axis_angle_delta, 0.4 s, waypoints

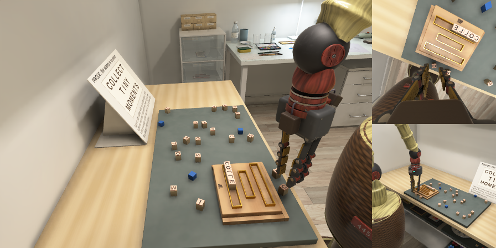R 351 -123 90, -1 0 -100, 11 -99 0, 28. Camera 703 157 472, -30 -80 -53, -93 38 -5

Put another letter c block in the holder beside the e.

position: 0.0 -0.1 -4.0; rotation: 0.02 0.12 -0.99 0.5
